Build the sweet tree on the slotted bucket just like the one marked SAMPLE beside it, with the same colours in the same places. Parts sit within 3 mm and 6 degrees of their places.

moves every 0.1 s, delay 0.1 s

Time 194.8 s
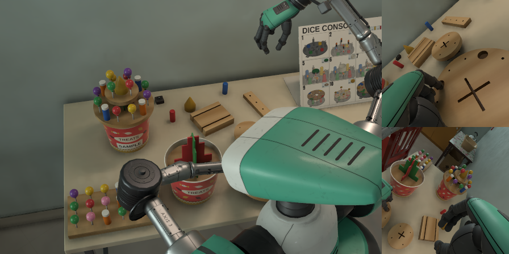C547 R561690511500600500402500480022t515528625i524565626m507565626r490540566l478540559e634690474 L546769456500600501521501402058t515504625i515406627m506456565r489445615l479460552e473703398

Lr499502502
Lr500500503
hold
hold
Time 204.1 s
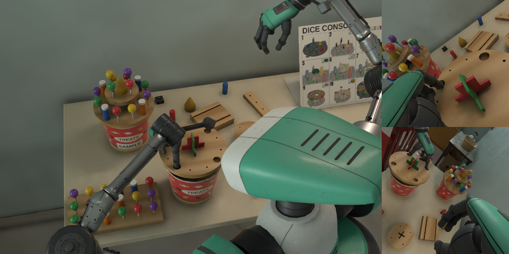C547 R561690511500600500402500480022t515528625i524565626m507565626r490540566l478540559e634691474 L489733449506600499524498403058t514503625i516405627m506456565r490455614l479460552e445701356

L500504499
L500505500
L500505500
L500505500
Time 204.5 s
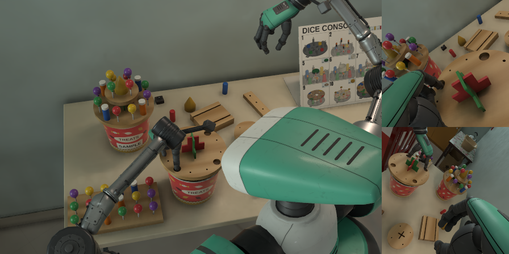C547 R561690511500600500402500480022t515528625i524565626m507565626r490540566l478540559e634691474 L489735449506600499524498403058t514503625i516405627m506456565r490455614l479460552e445703356

L500504499
L500505499
L500505500
L500503500
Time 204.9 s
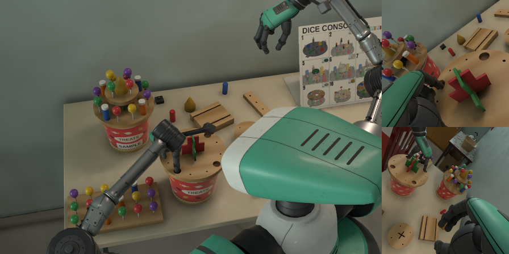C547 R561690511500600500402500480022t515528625i524565626m507565626r490540566l478540559e634691474 L489737449506600499524498403058t514503625i516405627m506456565r490455614l479460552e445703356

hold
hold
Lt501480502i500519502r500501499
Lt500501500i500501500r500501500
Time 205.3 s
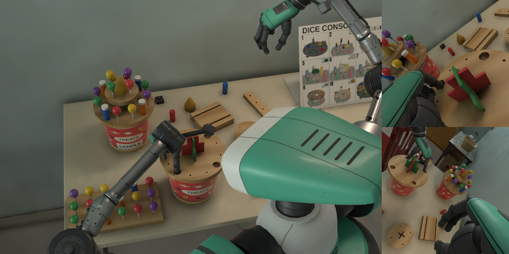C547 R561690511500600500402500480022t515528625i524565626m507565626r490540566l478540559e634691474 L489738449506600499524498403058t514503625i516405627m506456565r490455614l479460552e445704356

Li500499500r500500501
Lt500501500i500499500r500499500
Lr500499500
Lr500501498
L500498500t501501500i500498500m500500504r500510476l500501504
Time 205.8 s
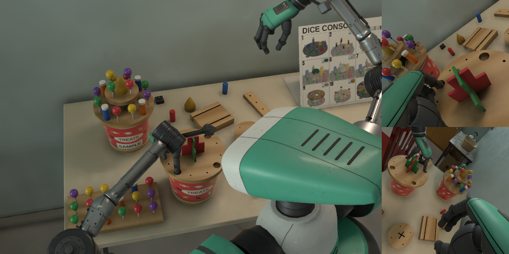C547 R561690511500600500402500480022t515528625i524565626m507565626r490540566l478540559e634691474 L489738449506600500524498403062t514506625i516402626m506456565r490456614l479460552e445704356

L500492500t501502500i500496499m500500506r501509464l500501505
L500487500i499496499m500500506r501504468l500501505
L500486500m500500504r501499485
L500489499m500500503r500498493l500500502
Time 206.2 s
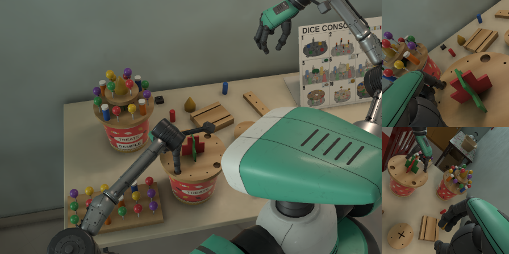C547 R561690511500600500402500480022t515528625i524565626m507565626r490540566l478540559e634691474 L489735449506600500524498403065t515508624i515399625m506457571r490465577l479461557e445702356

Lr500498494
Ll500500501
Lm500500501r500497495l500500501
hold
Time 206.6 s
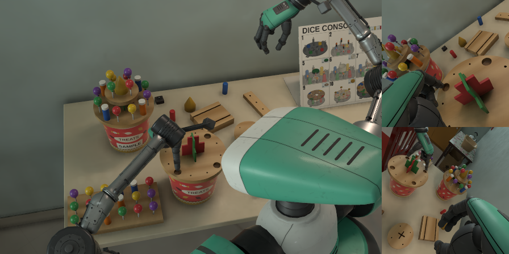C547 R561690511500600500402500480022t515528625i524565626m507565626r490540566l478540559e634691474 L489733449506600500524498403065t515508624i515399625m506457574r490462570l479461559e445702356

hold
Lt500501500i501498500m500500505
Lt500502499i504497499m499495522
Lt500503499i507496499m499473542
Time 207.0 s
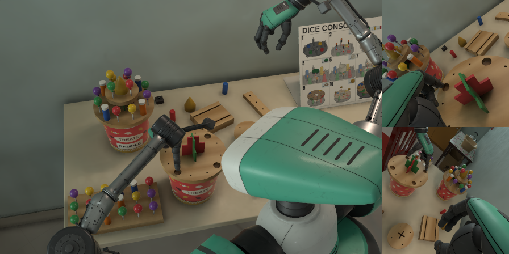C547 R561690511500600500402500480022t515528625i524565626m507565626r490540566l478540559e634691474 L489733449506600500524498403067t515509624i517398625m506457583r490460567l479461559e445702356

Lt500503499i507496499m500448543r500500499
Lm501446526
Lm501463507
Lm501484500
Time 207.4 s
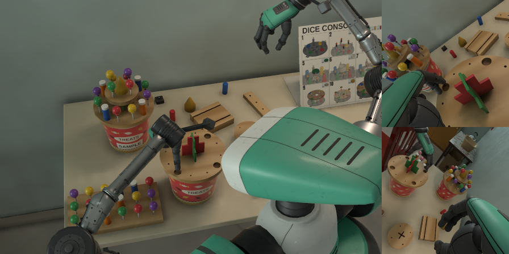C547 R561690511500600500402500480022t515528625i524565626m507565626r490540566l478540559e634691474 L489733449506600500524498403096t515512623i523394624m506399626r490460566l479461559e445702356

hold
hold
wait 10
L497492500500504501500t500492502i500508502m500503500
L490487499501508501500t500486502i500513502m500509500
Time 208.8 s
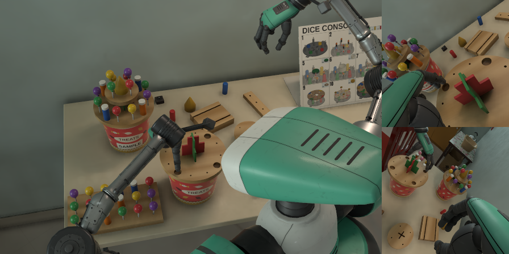C547 R561690511500600500402500480022t515528625i524565626m507565626r490540566l478540559e634691474 L489733449506600499524498403096t515512623i524394624m506394625r490460566l479461559e445702356

L475493497501512501500t500485501i500515501m500512500
L460506494500515501500t500489500i500510500m500512500
L449514492500517501500t500491500i500509500m500512500e495512469
L445516492501518501500t500489500i500510500m500512500
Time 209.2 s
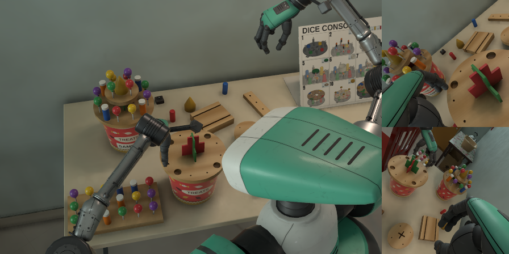C547 R561690511500600500402500480022t515528625i524565626m507565626r490540566l478540559e634691474 L478732447504600499506499400071t515495625i523411626m506408625r490460566l479461559e443705347

L445516492501518501500t500488500i500510500m500512500
L447517492501518502500i500510500m500512500
L454520493501517502500t500491500i500512500m500512500
L464524495501516502500t500491500i500506500m500507500
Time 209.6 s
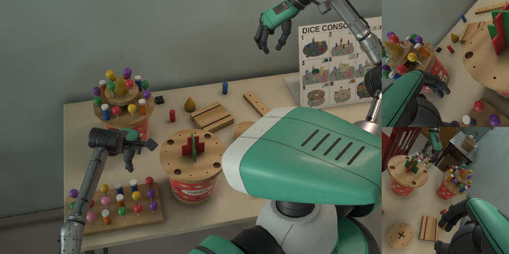C547 R561690511500600500402500480022t515528625i524565626m507565626r490540566l478540559e634691474 L456739444502600499482500402044t515482625i523424626m506424626r490460566l479461559e443710339

L479527497501514501500t500497500i500505500m500506500
L491527499501512501500m500501500
L498526499500509501500t500495499i500505499m500504499
L500522499500507501500t500497500i500501500m500501500
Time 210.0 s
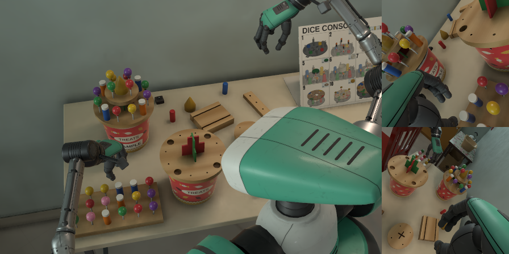C547 R561690511500600500402500480022t515528625i524565626m507565626r490540566l478540559e634691474 L448749443501600500464500407032t515478625i523431626m506430626r490460566l479461559e443715339

L500513500t500498500m500501500
L500505500i500499500
Le499495499
hold
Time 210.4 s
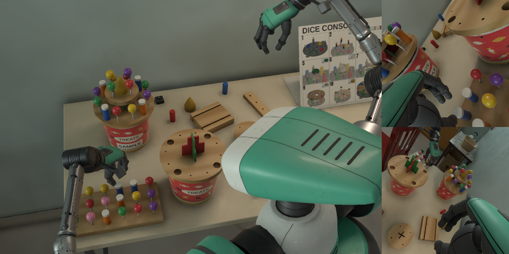C547 R561690511500600500402500480022t515528625i524565626m507565626r490540566l478540559e634691474 L448754443500600500460500409028t515474625i523432626m506431625r490460566l479461559e443716339

hold
L501499500
L501505499
L501515498500501500500
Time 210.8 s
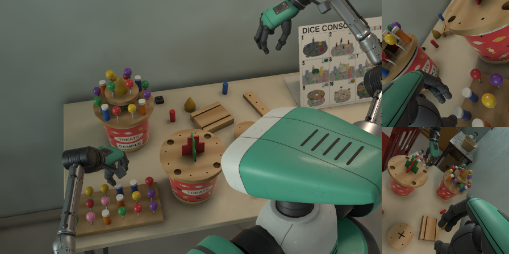C547 R561690511500600500402500480022t515528625i524565626m507565626r490540566l478540559e634691474 L448755443500600500460500408028t515474625i523432625m506431625r490460566l479461559e443715339

L500523498
L500525498
L500519498
hold
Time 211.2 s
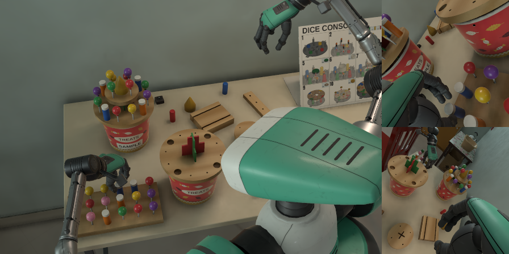C547 R561690511500600500402500480022t515528625i524565626m507565626r490540566l478540559e634691474 L448764442500600500459500409028t515474625i523432625m506431625r490460566l479461559e443719338

hold
L500500500
L500500500
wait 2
Lt500494500i500505500m500505500
hold
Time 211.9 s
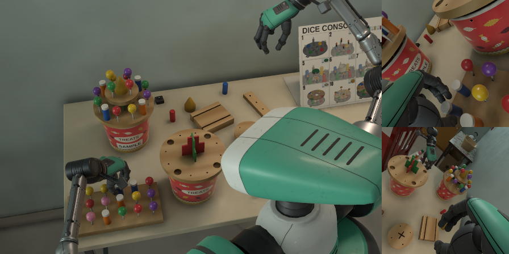C547 R561690511500600500402500480022t515528625i524565626m507565626r490540566l478540559e634691474 L448764442500600500459500409028t515474625i523432625m506432625r490460566l479461559e443719338

Lt500494500i500505500m500505500
Lt500496500i500505500m500505500
Lt500495498i500503499m500503499
Lt501490497i499505498m500504498r500500498l500500498
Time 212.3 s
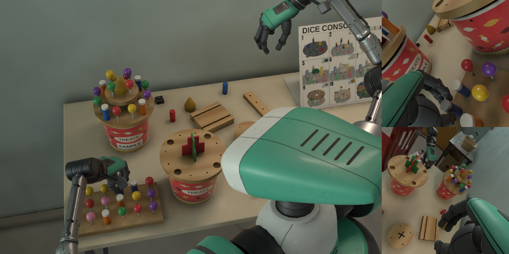C547 R561690511500600500402500480022t515528625i524565626m507565626r490540566l478540559e634691474 L448764442500600500459500409016t515469625i524438626m506438626r490460566l479461559e443719338

Lt501486495i499506498m500505497r500500497
Ll501500497
L500495500t501487496i499507498r500500497
L500486500m499506498r500500497l501499498
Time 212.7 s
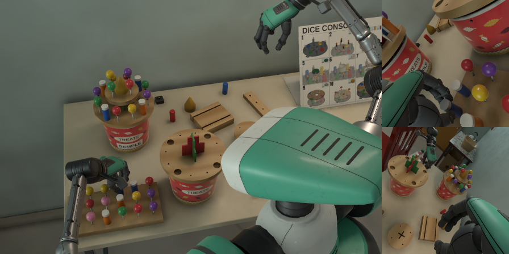C547 R561690511500600500402500480022t515528625i524565626m507565626r490540566l478540559e634691474 L448764442500600500459500409013t515466624i524438625m507438625r491460563l479461557e443719338

L500474500r500500497l500500498
L501464500r500500497l500500498
L500455500
L500448500m500505498r500499497l500499498e499481505
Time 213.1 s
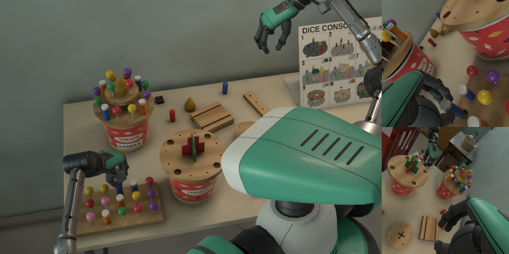C547 R561690511500600500402500480022t515528625i524565626m507565626r490540566l478540559e634691474 L448756442500600500459500409013t515466624i524438625m506439625r491460560l479460554e443717338

L502443501e499478509
L506442504e500477514
L516452513r499499499l500499498
L529465524
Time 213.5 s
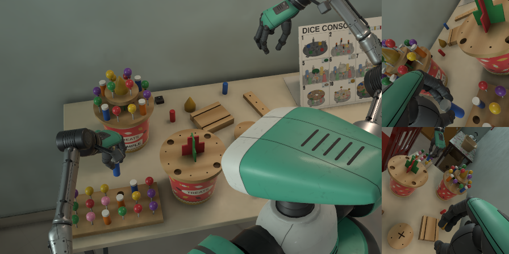C547 R561690511500600500402500480022t515528625i524565626m507565626r490540566l478540559e634690474 L450731443500600500459500409013t515466624i524438625m506439625r491460557l479459552e443707344

L540480532
L545489535r500499499
L548493534e509490535
L550495530e511489534
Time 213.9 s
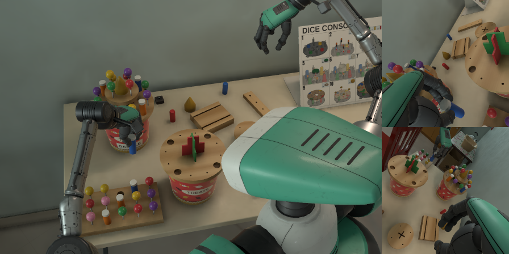C547 R561690511500600500402500480022t515528625i524565626m507565626r490540566l478540559e634691474 L466724456500600500459500409013t515466624i524438625m506439625r490458556l478459551e446703359

L553494524r500498499e512489531
L556495519
L557495514
L558496509
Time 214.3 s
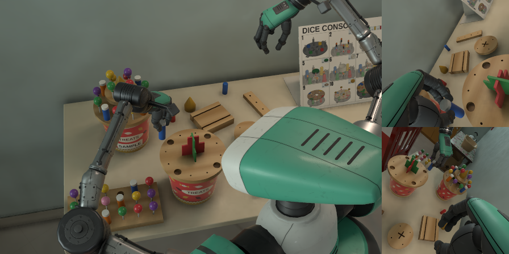C547 R561690511500600500402500480022t515528625i524565626m507565626r490540566l478540559e634690474 L487722465500600500459500409013t515466624i524438625m506439625r490457556l478459551e451699371

L556495505
L553495503e514487520
L543499502
L528505502
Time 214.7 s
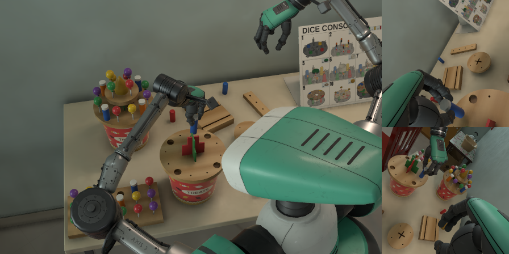C547 R561690511500600500402500480022t515528625i524565626m507565626r490540566l478540559e634691474 L509720468500600500459500409013t515466624i524438625m506439625r490457556l478459551e456695379

L514507501
L505504500
hold
hold
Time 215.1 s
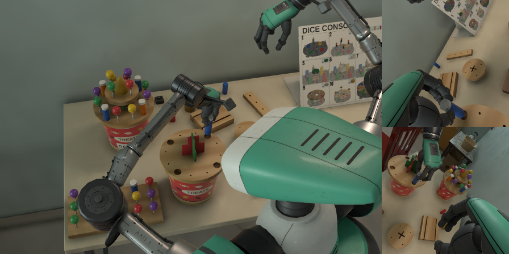C547 R561690511500600500402500480022t515528625i524565626m507565626r490540566l478540559e634691474 L514722469500600500459500409013t515466624i524438625m506439625r490457555l478459551e457695380

hold
L499500499501500500500
L498502498502500498500
L497503496503500497500
L497504496503500496500
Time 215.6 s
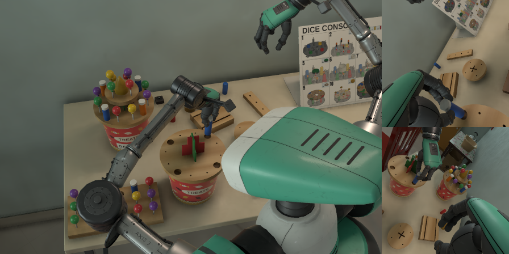C547 R561690511500600500402500480022t515528625i524565626m507565626r490540566l478540559e634691474 L514722468502600502459502409013t515466624i524438625m506439625r490457555l478459551e455697379

L498503497503500497500
L499504498502500498500i498508497
L500505500
L500505501
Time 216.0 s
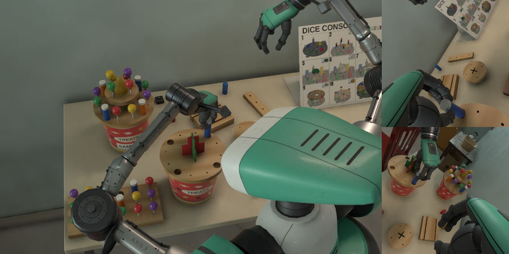C547 R561690511500600500402500480022t515528625i524565626m507565626r490540566l478540559e634691474 L513724467505600505459507409013t515466624i523439625m506439625r490457555l478459551e454700376

L500505501
L500505500
L500506499
L500505499
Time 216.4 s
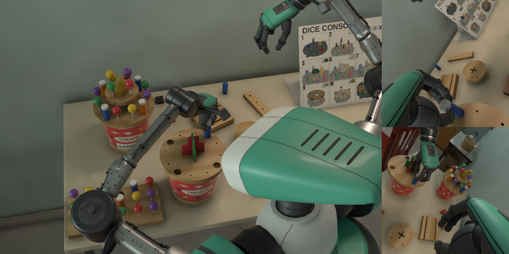C547 R561690511500600500402500480022t515528625i524565626m507565626r490540566l478540559e634691474 L513726468505600505459507409013t515466624i523439625m506439625r490457555l478459551e453701376

L500504499
hold
hold
hold
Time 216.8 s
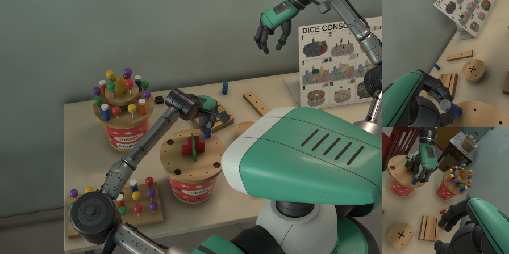C547 R561690511500600500402500480022t515528625i524565626m507565626r490540566l478540559e634691474 L513728468505600505459507409013t515466624i523439625m506439625r490457555l478459551e453701376

hold
hold
L500501500
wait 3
Lt501494498i500504499m500502499
Lt501500500i500501500m500501500
Lt500501500i500499500m500499500
Lt500501500i499498500m500498500
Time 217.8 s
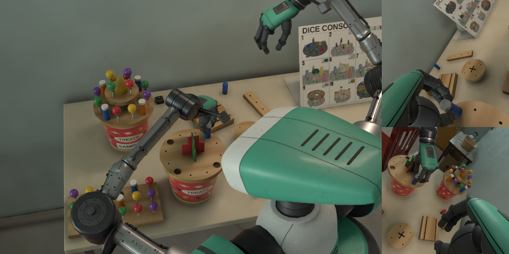C547 R561690511500600500402500480022t515528625i524565626m507565626r490540566l478540559e634691474 L513728468505600505459507409014t515467624i524438625m506439625r490457555l478459551e453701376

Lt500502500i500498500m500497500
Lt500503500i500497500m500497500
Lt500505500i500495500m500496500r500502504l500500502
L500499499t500505500i500497500m500496500l500501503
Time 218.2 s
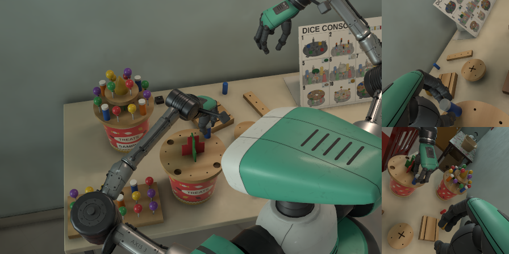C547 R561690511500600500402500480022t515528625i524565626m507565626r490540566l478540559e634691474 L513728468505600505459507409020t515470624i523435625m506435625r490457556l478459551e453701376

Lr500502507l501502506
Lr500500504l500501504
Lr500500504
Li500499500l500500502
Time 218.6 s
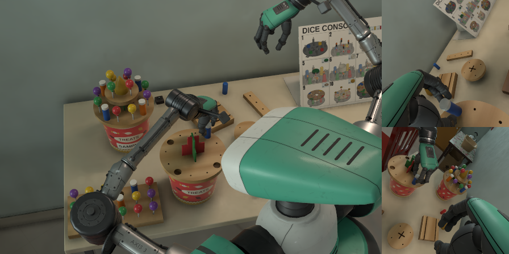C547 R561690511500600500402500480022t515528625i524565626m507565626r490540566l478540559e634691474 L513728467505600505459507409027t515474624i523432625m506432625r490459563l478460556e453701376

L500494500r500500502
L500484500r500500502l500500502
L500471500
L500459500r500501501e506479504
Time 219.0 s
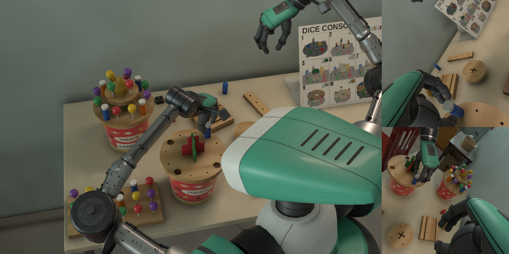C547 R561690511500600500402500480022t515528625i524565626m507565626r490540566l478540559e634691474 L513722468505600505459507409028t515474624i523431625m506432625r490459565l478460559e454699377

L493458498499500501500l501501501
L480467495
L466488492499500501500
L457510491499500501500
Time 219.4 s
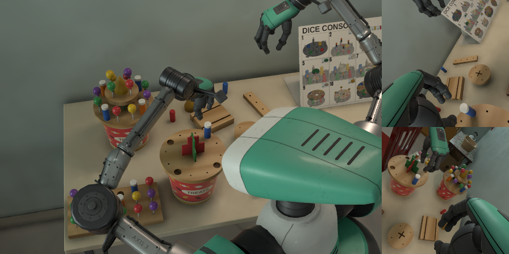C547 R561690511500600500402500480022t515528625i524565626m507565626r490540566l478540559e634691474 L506710466504600505459506409028t515474624i523431625m506432625r490460566l479461560e454694375

L454527490
L454532489499500501500e485519474
L456532487499500501500e486518471
L458531484499500501500e488516471
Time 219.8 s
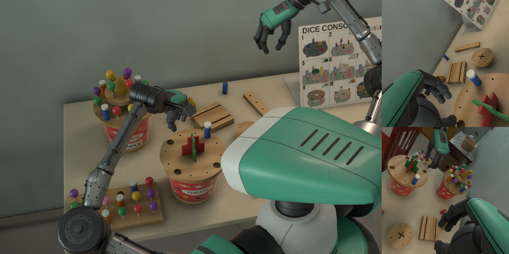C547 R561690511500600500402500480022t515528625i524565626m507565626r490540566l478540559e634691474 L488721461503600503459504409028t515474624i523431625m506432625r490460566l479461560e448701364

L459533481
L459533478499500501500
L461533475
L464532472499500501500
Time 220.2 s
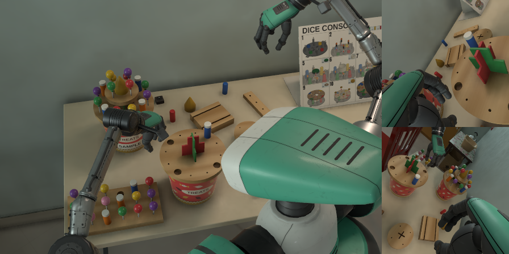C547 R561690511500600500402500480022t515528625i524565626m507565626r490540566l478540559e634691474 L472735452502600502459503409028t515474624i523431625m506432625r490460566l479461560e444709351

L466531469499500501500
L467531468e498508462
L469530468499500501500
L472528470
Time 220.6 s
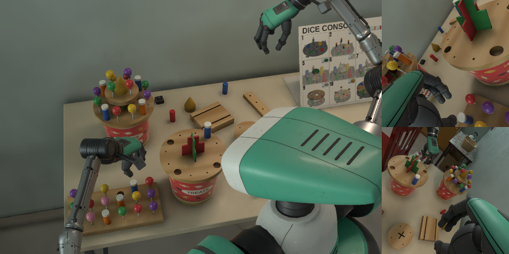C547 R561690511500600500402500480022t515528625i524565626m507565626r490540566l478540559e634691474 L458747440501600502459502409028t515474624i523431625m506432625r490460566l479461560e443713336

L477524475498500501500
L482518481
L489511488
hold
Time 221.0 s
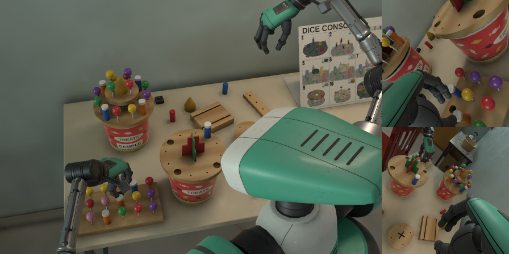C547 R561690511500600500402500480022t515528625i524565626m507565626r490540566l478540559e634691474 L451755432500600500459500409028t515474624i523431625m506432625r490460566l479461560e444715329

hold
hold
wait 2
L500509499
L500518499
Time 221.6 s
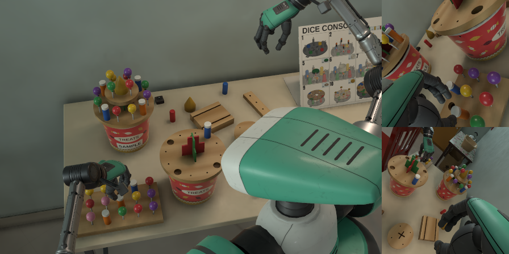C547 R561690511500600500402500480022t515528625i524565626m507565626r490540566l478540559e634691474 L451756431500600500459500409028t515474624i523431625m506432625r490460566l479461560e444716327

L500522498
L499518499
L500512499
hold
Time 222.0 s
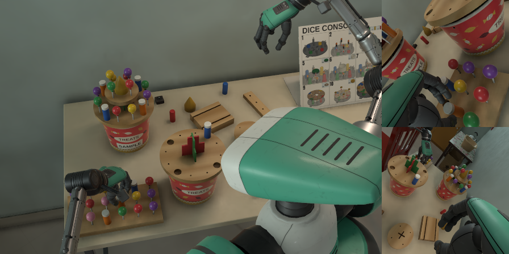C547 R561690511500600500402500480022t515528625i524565626m507565626r490540566l478540559e634691474 L450763431500600500459500409028t515474624i523431625m506432625r490460566l479461560e444718327

hold
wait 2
Lt500498500i500502500m501502500
Lt500496500i500504500m501504500
Li500504500
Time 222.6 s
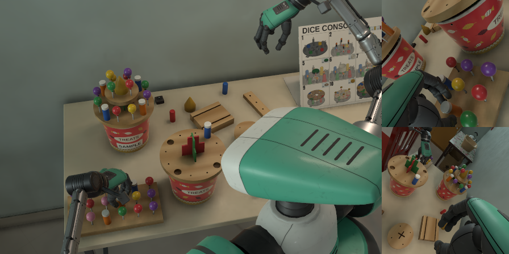C547 R561690511500600500402500480022t515528625i524565626m507565626r490540566l478540559e634691474 L451764431500600500459500409026t515473624i523432625m506433625r490460566l479461560e444718327

Lt500497500i500505500m500504500
Lt500497500i500505500m500504500
Lt500497500i500505500m500504500
Lt500497500
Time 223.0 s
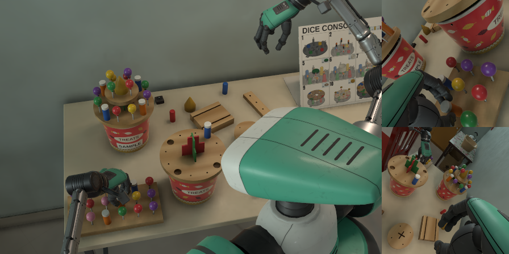C547 R561690511500600500402500480022t515528625i524565626m507565626r490540566l478540559e634691474 L451764431500600500459500409017t515470624i523438625m507438625r490460566l479461560e444718327

Li500501500m499500500
Lt501492498i500503499m499502499r500500498l500499498
Lt501487496i499505498m499505498r500500497l500500497
L500498500i499506498l501500497
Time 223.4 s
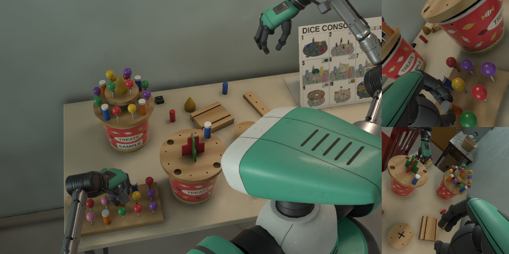C547 R561690511500600500402500480022t515528625i524565626m507565626r490540566l478540559e634691474 L451764431500600500459500409014t515468624i524439626m506439625r490460565l479461558e444718327

L500491500t501492497r500500497l501500498
L500481500t501492498r500500497l501499498
L500469500l500500498
L500460499500501500500r500500497l500500498e499487502
